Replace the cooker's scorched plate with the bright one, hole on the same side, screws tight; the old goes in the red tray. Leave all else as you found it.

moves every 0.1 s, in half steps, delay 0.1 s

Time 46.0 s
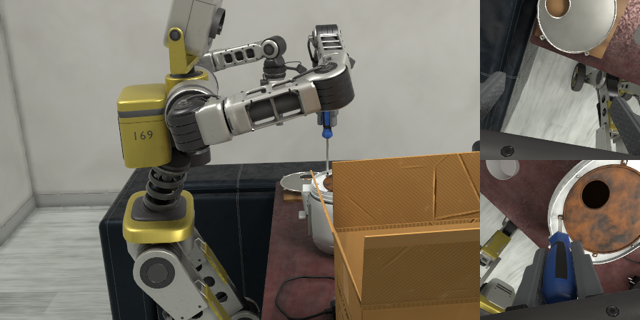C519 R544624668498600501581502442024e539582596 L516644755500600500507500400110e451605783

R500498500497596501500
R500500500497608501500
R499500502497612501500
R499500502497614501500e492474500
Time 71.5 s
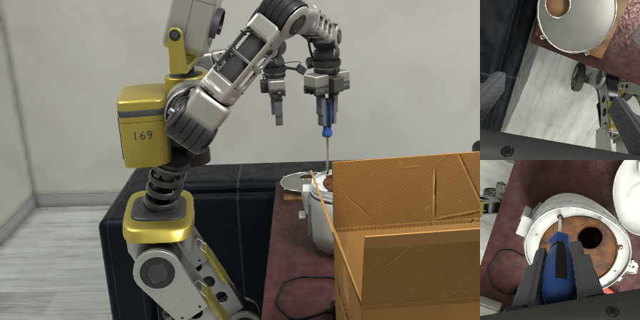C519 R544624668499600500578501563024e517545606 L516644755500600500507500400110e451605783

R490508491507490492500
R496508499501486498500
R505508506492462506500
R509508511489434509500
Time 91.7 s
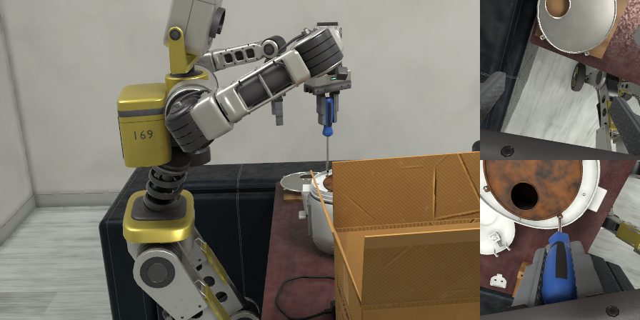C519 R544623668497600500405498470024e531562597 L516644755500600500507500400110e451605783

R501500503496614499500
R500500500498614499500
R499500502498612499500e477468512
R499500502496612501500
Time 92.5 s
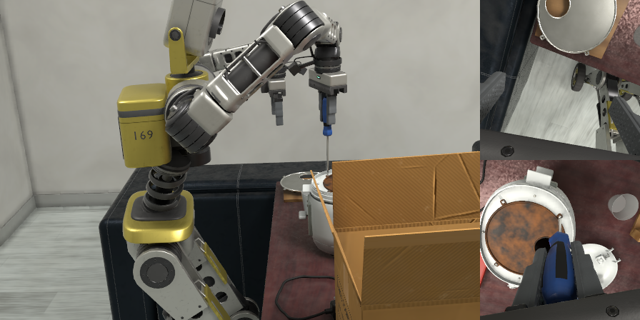C519 R544623668497600499471500596024e524551602 L516644755500600500507500400110e451605783

R501498503497612497500
R500500500497614497500
R500500500496614499500
R500500500496610499500
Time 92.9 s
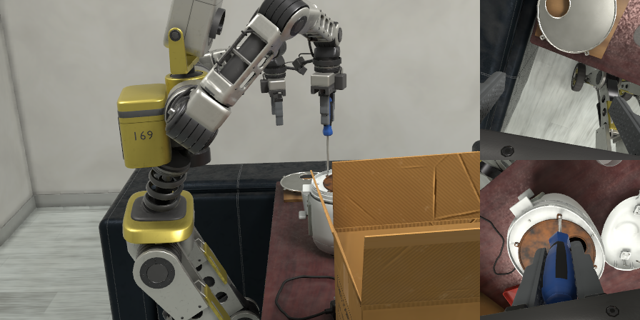C519 R544623668498600498553503585024e517545607 L516644755500600500507500400110e451605783

R502500501498598499500
R500500500498582499500e486490512
R500502500498548499500
R500506500
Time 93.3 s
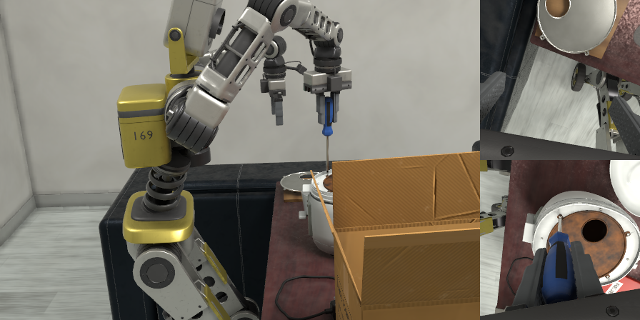C519 R544623669497600498595503532024e512541612 L516644755500600500507500400110e451605783

R500508500500502500500
R500508500
R500508500
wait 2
R500508500502466501500
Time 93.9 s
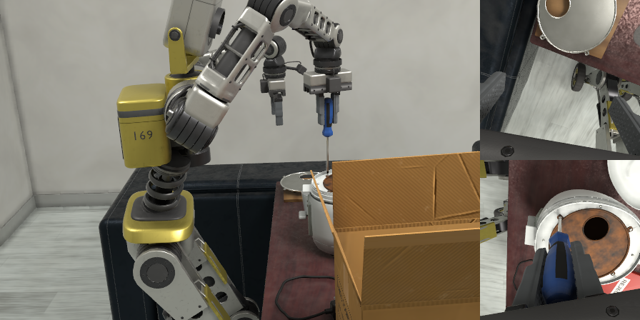C519 R544623669497600498595503531024e512541612 L516644755500600500507500400110e451605783

R499508497503440499500
R494508494506454494500
R488508490509480490500
R490508493507486492500
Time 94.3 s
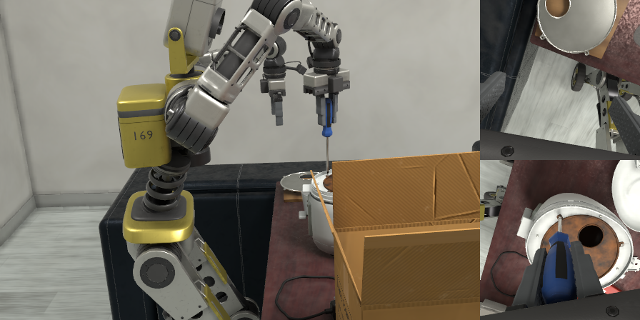C519 R544623668499600500583501555024e513542608 L516644755500600500507500400110e451605783

R496508499501478498500
R506508506494456506500
R509508511489434509500
R506508508492412506500
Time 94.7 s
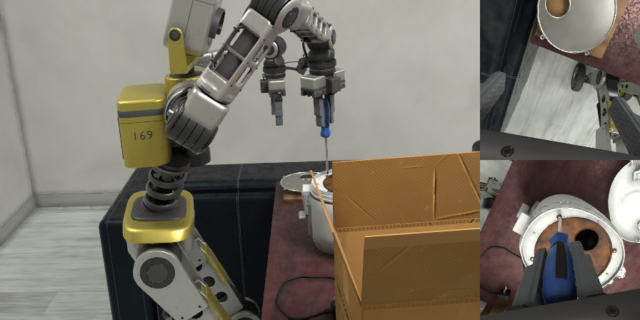C519 R543623668500600500567500574024e516544607 L516644755500600500507500400110e451605783

R499508502499396502500
R497508497502388501500
R496508499502386501500
R496508499500388500500
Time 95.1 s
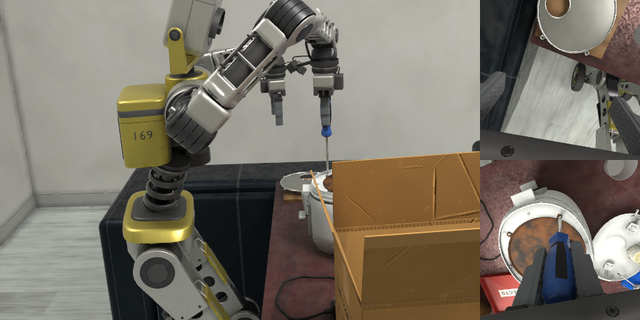C519 R543623669500600498510502600024e521548604 L516644755500600500507500400110e451605783

R497508497500388500500
R497508497500388500500e522526482
R499508497499388502500e519526485
R499508497497388501500
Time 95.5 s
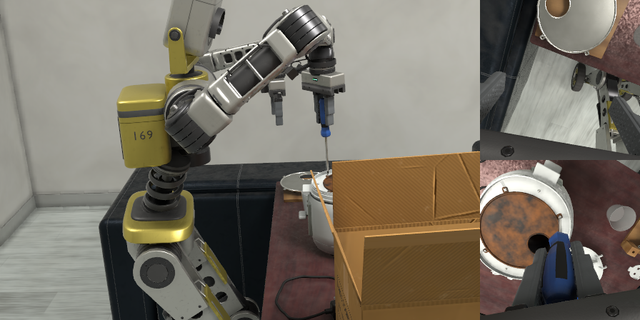C519 R543623668502600499435502576024e526554600 L516644755500600500507500400110e451605783

R499508496500388500500
R500508494500388500500
R502508494500386500500
R503508497498386499500e516530488
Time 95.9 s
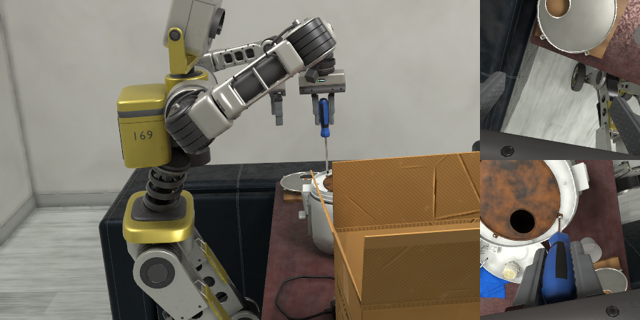C519 R542623668503600501400503495024e531562596 L516644755500600500507500400110e451605783

R503508497498388499500e515528492
R503508497498388499500e515530492
R503508497500388500500e515530492
R505508497500388500500e514530494
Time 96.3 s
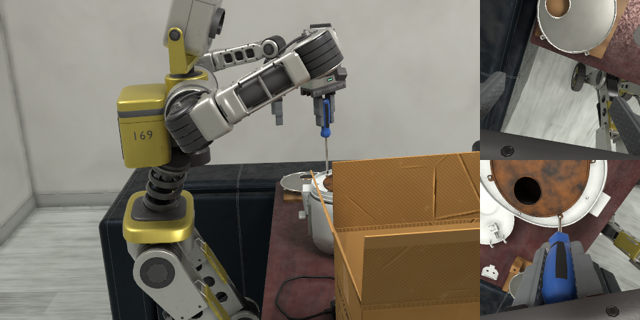C519 R543623667502600502427503431024e533565595 L516644755500600500507500400110e451605783

R504508499498388499500e513530498
R504508499498388499500e512530502
R504508499500388500500e510528501
R504508499500388500500
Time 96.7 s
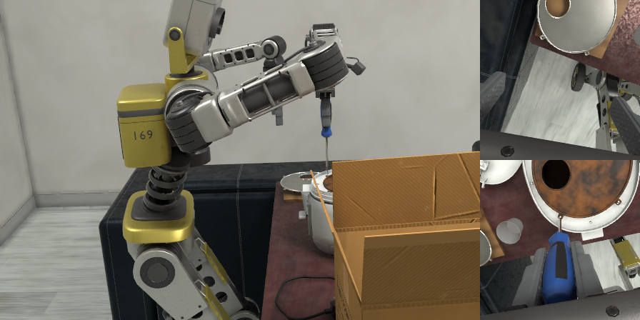C519 R543623667500600503510503400024e536572594 L515644755500600500507500400110e451605783

R504508501501390498500
R503508503501402498500
R503508503500418500500
R502508501500450500500
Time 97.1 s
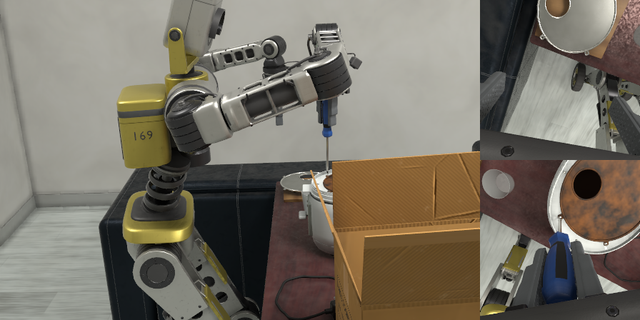C519 R544623667498600502574503433024e537577595 L516644755500600500507500400110e451605783

hold
R500508500
hold
hold
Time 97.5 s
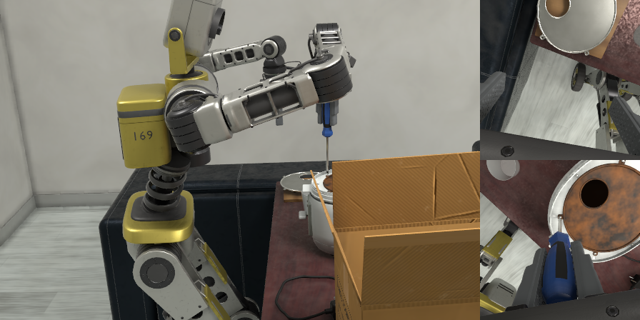C519 R544623667498600502582503443024e537577595 L516644755500600500507500400110e451605783

R500502500500508500500
R500496500500524500500
R500494500500550500500e494482498
R502496501499576502500
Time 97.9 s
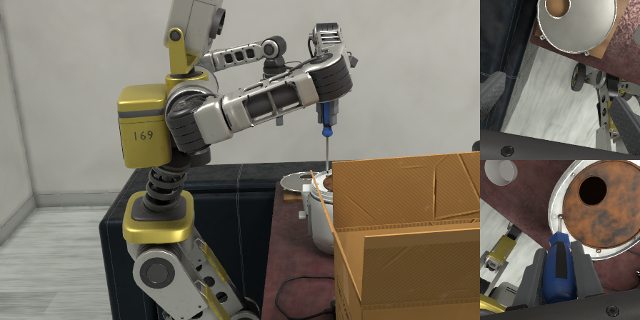C519 R544623667498600502570502428024e537575595 L516644755500600500507500400110e451605783

R502498501497596501500
R500500500497608501500
R500500500497612501500
R500500500497614501500e489472501
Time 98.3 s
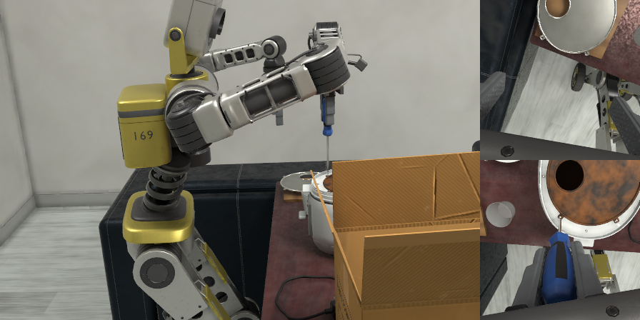C519 R544622668498600501511502401024e536572595 L516644755500600500507500400110e451605783

R500498500497614501500
R500498500497612501500
R500500500497612501500
R499500502497614501500e486470506
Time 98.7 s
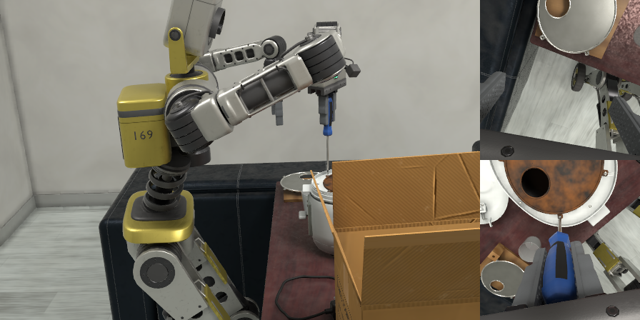C519 R544622668498600501433499426024e534567596 L516644755500600500507500400110e451605783

R499500502497614501500
R499500502496614501500
R502500501496614501500
R502498501496614499500e480468511
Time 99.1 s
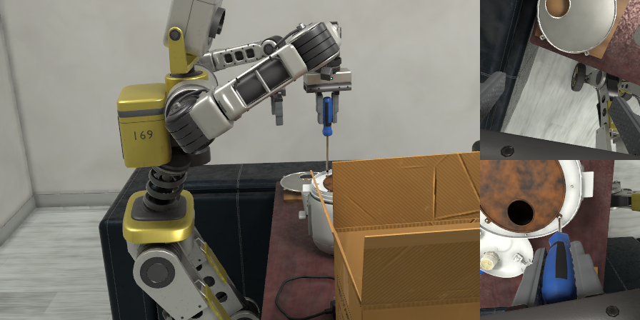C519 R544622668498600500400498501024e531561597 L516644755500600500507500400110e451605783

R499500502496612499500
R497500501496612499500
R499500502496614499500e476468516
R500500500496614499500
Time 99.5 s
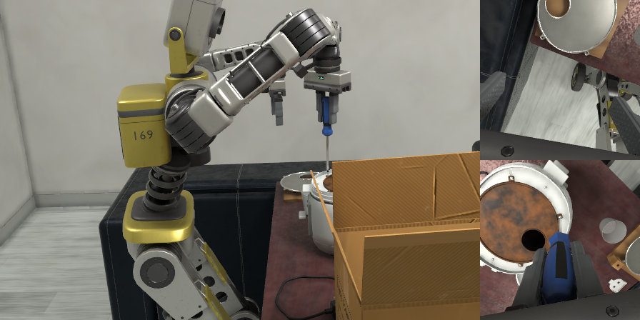C519 R544622668498600499434499575024e527555600 L516644755500600500507500400110e451605783

R500498500496612499500
R499500502496612499500
R499500502496614499500e468470523
R500500500497614497500
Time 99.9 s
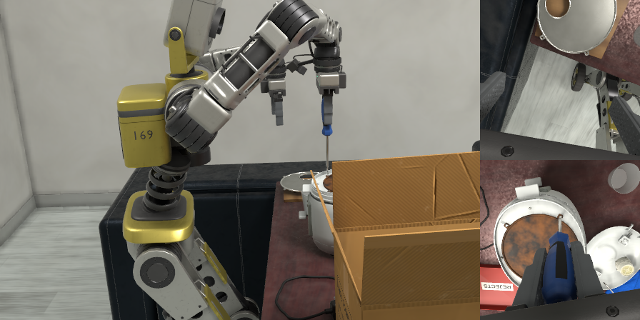C519 R544622668497600498513502599024e521549604 L516644755500600500507500400110e451605783

R502498501497612497500
R500500500498610499500
R500500500498600499500
R500502500498582499500e485490514
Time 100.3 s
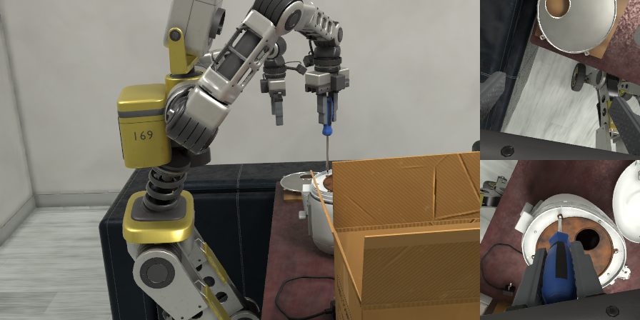C519 R544622668497600499582503558024e514543609 L516644755500600500507500400110e451605783

R499502502499548497500
R500504500
R500506500500502500500
R500508500
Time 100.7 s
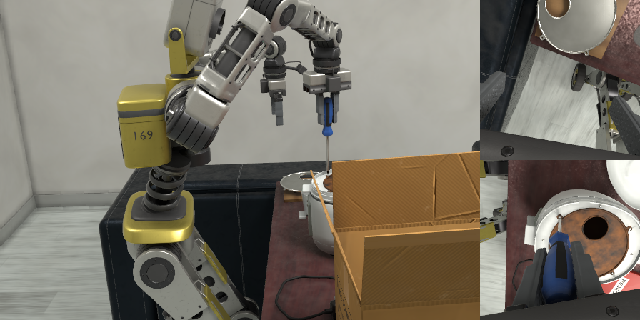C519 R544623669498600498595502531024e512541611 L516644755500600500507500400110e451605783

R500508500
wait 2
R500508500500484500500
R498508499502470501500
R494508494506478495500
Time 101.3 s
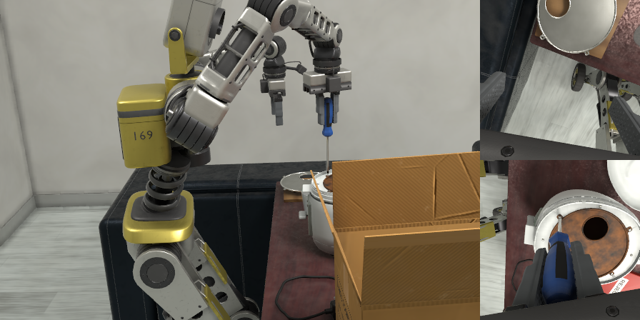C519 R544623669498600498594503535024e512542611 L516644755500600500507500400110e451605783

R487508490509486490500
R490508493507472492500
R496508499501450498500
R506508506492434506500
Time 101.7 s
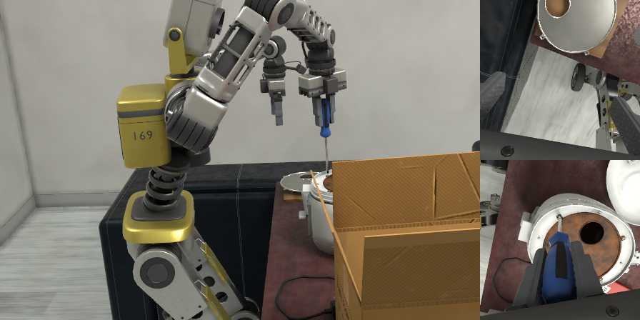C519 R542623667504600503584495554024e512540606 L515644755500600500507500400110e451605783

R509508511489424509500
R506508508492408506500
R499508502499394502500
R497508497502390501500
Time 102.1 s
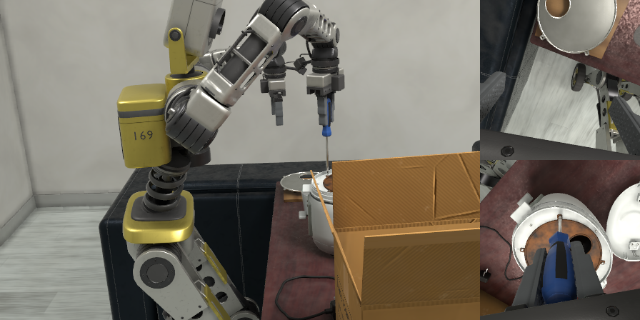C519 R544623669499600497547503588024e518546607 L516644755500600500507500400110e451605783

R497508497502388501500
R496508499499388502500
R497508497499388502500
R497508497500388500500
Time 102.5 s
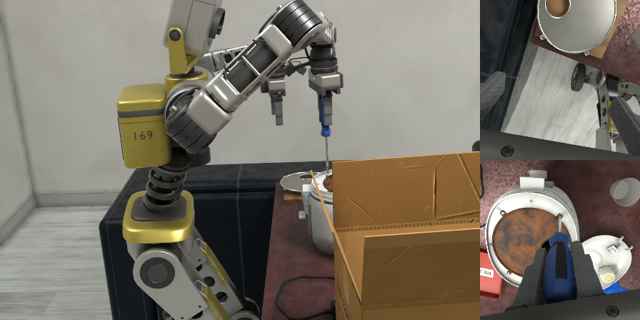C519 R543623669501600498470502595024e524551602 L516644755500600500507500400110e451605783

R497508495500388500500e522528484
R499508496497388501500e519528487
R499508496497388501500e519530485
R499508496498386499500e519532485
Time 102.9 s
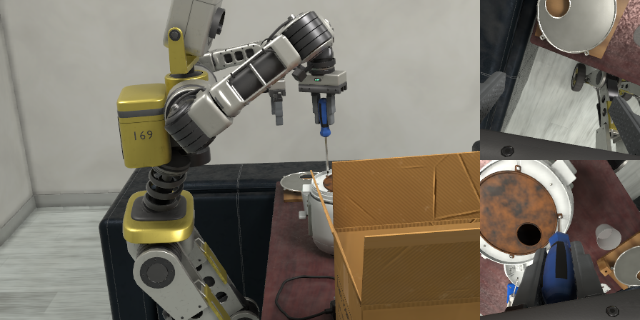C519 R542623668503600500406503535024e529558597 L515644755500600500507500400110e451605783

R502508494498386499500e519532485
R504508495497388501500e519532487
R504508495498388499500e518532491
R503508497498388499500e515532492
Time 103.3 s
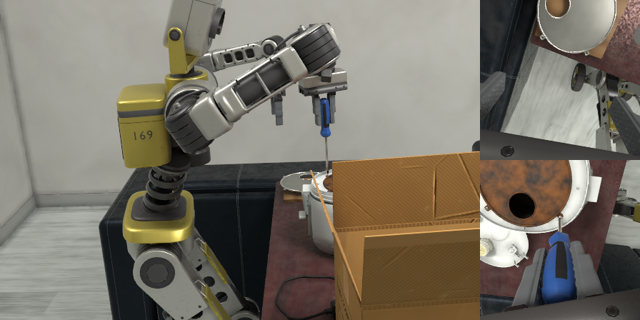C519 R543623667503600502406503465024e531563595 L516644755500600500507500400110e451605783

R503508497498388499500e514530494
R505508497498388499500e514530496
R505508497498388499500e513532498
R504508499498388499500e511530499
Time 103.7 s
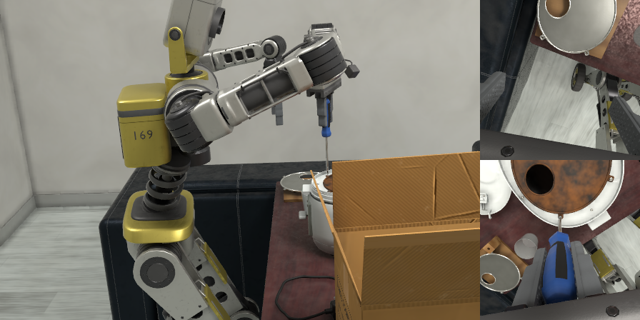C519 R543623667501600503460503408024e534569594 L516644755500600500507500400110e451605783

R504508499500388500500e510526501
R504508499500388500500
R504508501501390498500
R501508503499402497500
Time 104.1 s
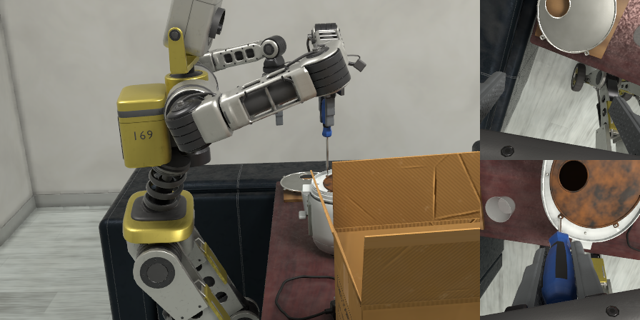C519 R544623667499600503539503408024e536574594 L516644755500600500507500400110e451605783

R501508503498420499500
R502508501500452500500
R503508499500480500500
hold
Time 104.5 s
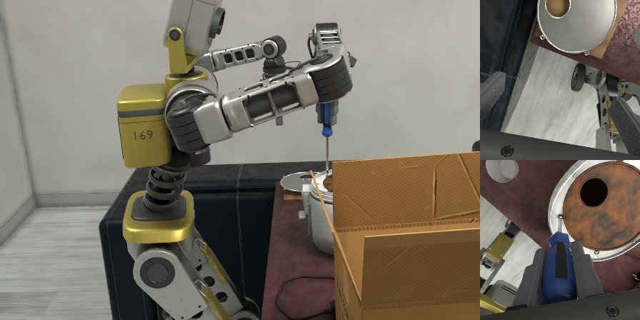C519 R544623667498600502581503442024e537577595 L516644755500600500507500400110e451605783

hold
R502502501500508500500
R502496501500524500500
R500494500500552500500
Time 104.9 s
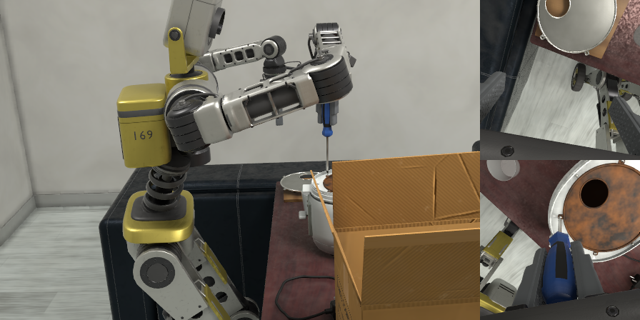C519 R544623667498600502579503439024e537577595 L516644755500600500507500400110e451605783

R501496498497576501500e492478498
R501498498497596501500
R500500500497608501500
R500500500497612501500
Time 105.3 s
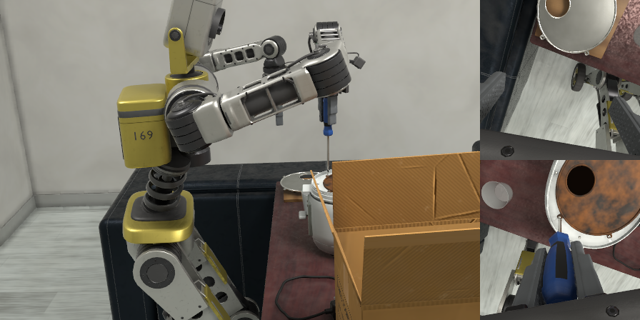C519 R544622667498600501531502405024e536572595 L516644755500600500507500400110e451605783

R499500502499612502500e491476501
R499498502497614501500
R500500500497614503500
R502500501497614501500e488474505
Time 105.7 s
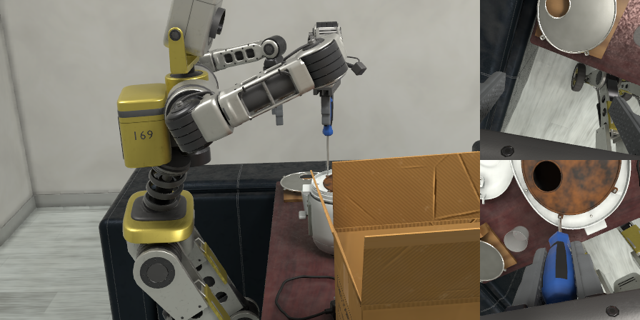C519 R544622667498600501459500409024e534569596 L516644755500600500507500400110e451605783

R501500503497614501500
R499498502497612501500
R499500502496612501500e482470509
R500500500496614499500
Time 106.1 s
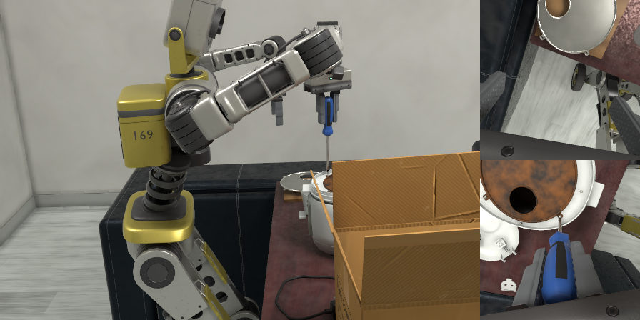C519 R544622668498600501405498470024e532563597 L516644755500600500507500400110e451605783

R499500502496614499500
R499500502496612501500
R499500502496614501500e479468514
R500498500496614499500
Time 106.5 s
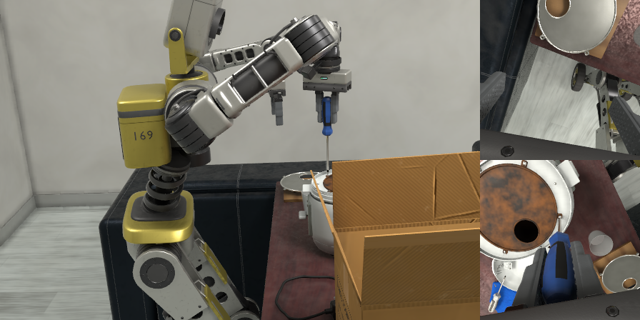C519 R544622668498600499414498551024e528557599 L516644755500600500507500400110e451605783

R500498500496612499500
R499500502496612499500
R501500503496614499500
R499500502497614497500e468468523
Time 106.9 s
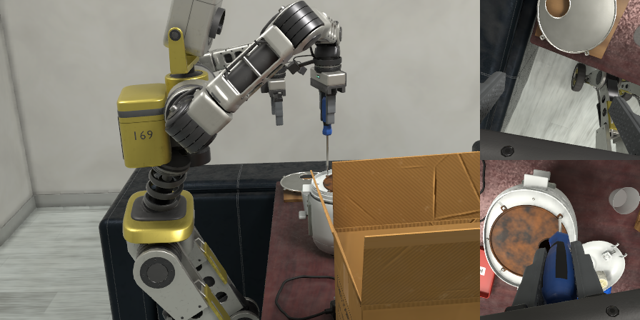C519 R544622668497600499481501598024e523551602 L516644755500600500507500400110e451605783

R500500500497614497500
R500500500496612499500
R502500501498610499500
R502500501498600499500
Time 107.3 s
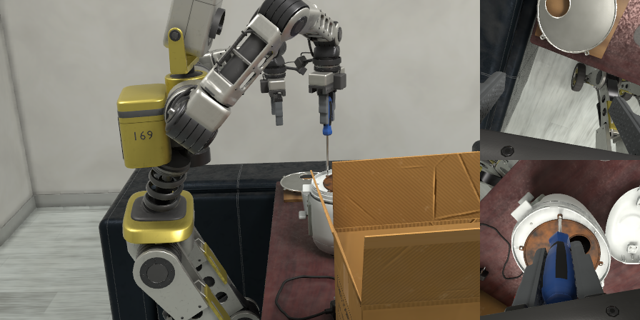C519 R544622669497600498561503579024e516545607 L516644755500600500507500400110e451605783

R500500500498582499500
R500502500498548499500
R500506500
R500508500500502500500
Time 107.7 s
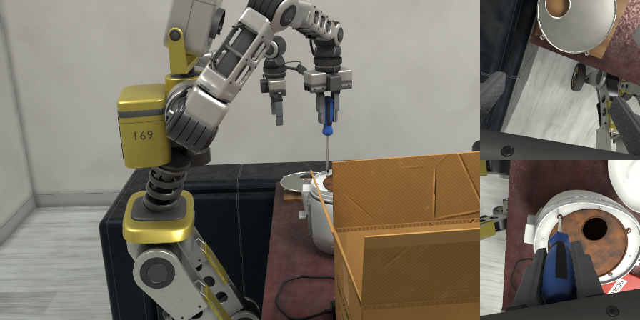C519 R544623669497600499595503532024e512541611 L516644755500600500507500400110e451605783

R500508500
hold
hold
R501502498
R499496497
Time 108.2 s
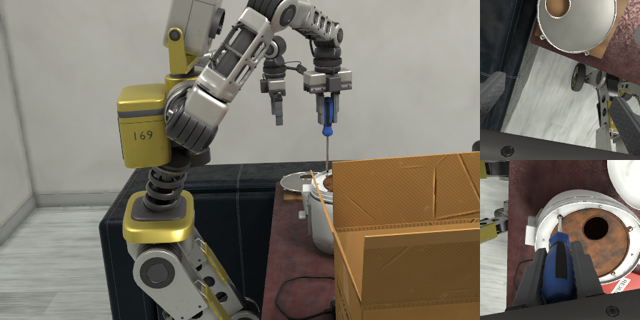C519 R544623669497600498595503531024e512541612 L516644755500600500507500400110e451605783

Re492494504
R500502500
R500508500
R500510500
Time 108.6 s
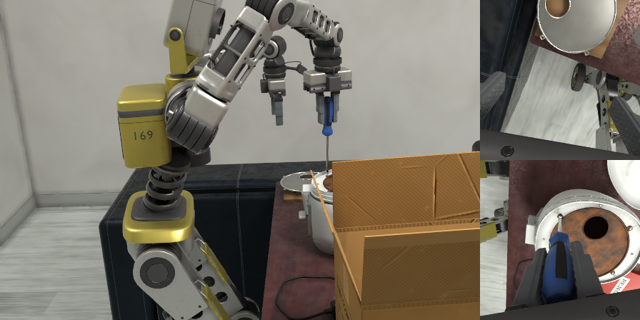C519 R544623668497600499595503531024e511541612 L516644755500600500507500400110e451605783

hold
hold
R500508500500472500500
R498508499501448498500
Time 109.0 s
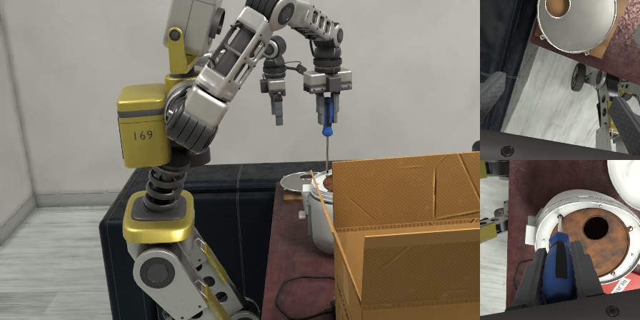C519 R544623668497600498592503538024e512541612 L515644755500600500507500400110e451605783

R494508494504460493500
R488510490509482490500
R490510491507484492500
R496510499501472498500
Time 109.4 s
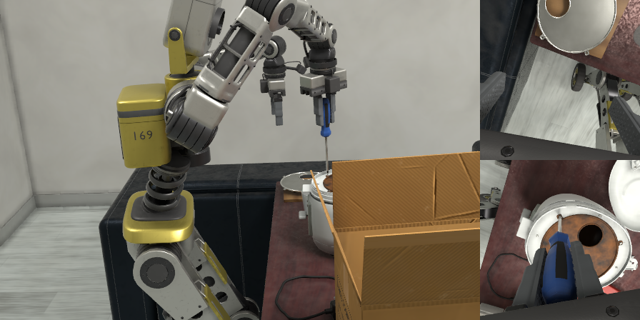C519 R542623667503600503582496557024e511539606 L515644755500600500507500400110e451605783

R506508506494450506500
R512508510489430509500
R506508506492412506500
R499508502499398502500
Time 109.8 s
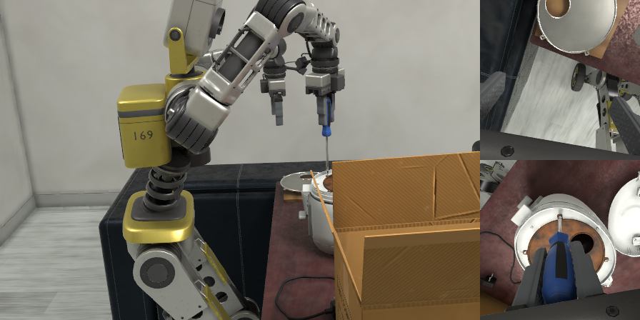C519 R544623669499600498555502583024e515544607 L516644755500600500507500400110e451605783

R496508499502390501500
R496508499500390500500
R496508499500390500500e525526481
R497508497499390502500e522526482
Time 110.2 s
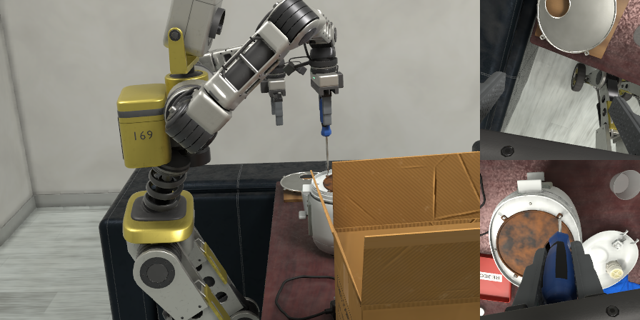C519 R543623669502600498479502598024e521549603 L516644755500600500507500400110e451605783

R497508497499388502500e525528481
R497508497499388502500e525530481
R497508495499390502500
R497508495497390501500
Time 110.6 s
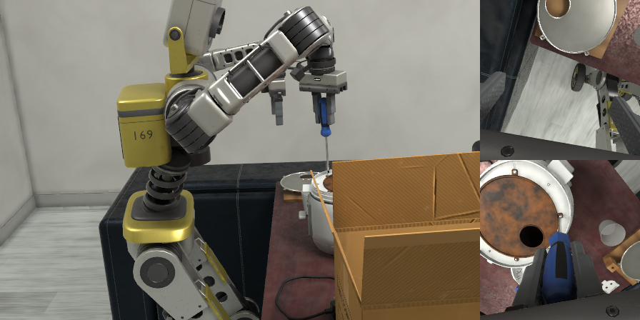C519 R543623668503600500410503543024e527555598 L516644755500600500507500400110e451605783

R499508496497390501500
R500508494497390501500
R500508494497390501500e517530486
R502508494497390501500e516530490
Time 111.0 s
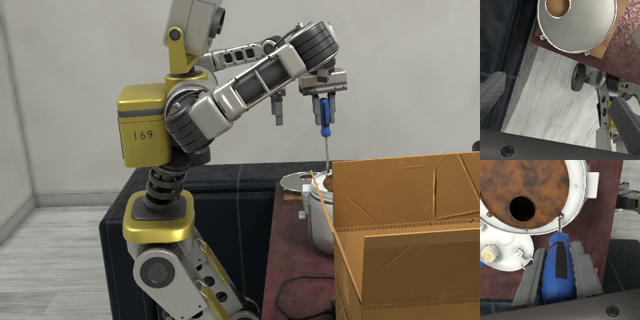C519 R543623668503600502403504475024e530561596 L516644755500600500507500400110e451605783

R502508494497390501500e515530492
R504508495497390501500
R503508497498390499500
R503508497496390499500
